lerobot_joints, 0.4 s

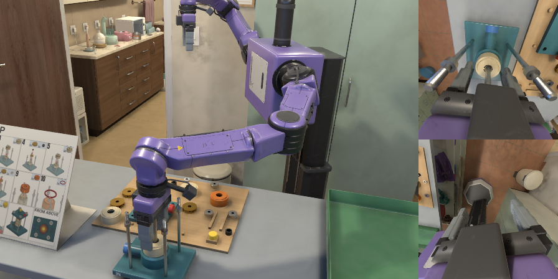R joints 160 56 57 116 89 125 -171, 360 -224 399, 0 0 -100, 0 -100 0, 94. L joints 69 66 111 61 -65 -106 -2, 539 562 93, 0 0 -100, -51 -86 0, 67. Torso joints 794. Base. Camera 552 1303 676, -17 -90 -41, -98 18 3
{"right_j1.pos": 159.9, "right_j2.pos": 55.9, "right_j3.pos": 57.0, "right_j4.pos": 116.2, "right_j5.pos": 89.5, "right_j6.pos": 125.4, "right_j7.pos": -170.9, "right_grip.pos": 100, "left_j1.pos": 69.3, "left_j2.pos": 65.7, "left_j3.pos": 111.2, "left_j4.pos": 61.4, "left_j5.pos": -64.7, "left_j6.pos": -106.5, "left_j7.pos": -2.3, "left_grip.pos": 71, "t1.pos": 793.9, "forward.pos": 0.0, "left.pos": 0.0, "turn_left.pos": 0.0}

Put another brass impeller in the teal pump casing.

{"right_j1.pos": 159.9, "right_j2.pos": 55.9, "right_j3.pos": 57.0, "right_j4.pos": 116.2, "right_j5.pos": 89.5, "right_j6.pos": 125.4, "right_j7.pos": -170.9, "right_grip.pos": 100, "left_j1.pos": 77.8, "left_j2.pos": 66.6, "left_j3.pos": 113.6, "left_j4.pos": 63.4, "left_j5.pos": -57.8, "left_j6.pos": -122.5, "left_j7.pos": 7.0, "left_grip.pos": 71, "t1.pos": 794.1, "forward.pos": 0.0, "left.pos": 0.0, "turn_left.pos": 0.0}
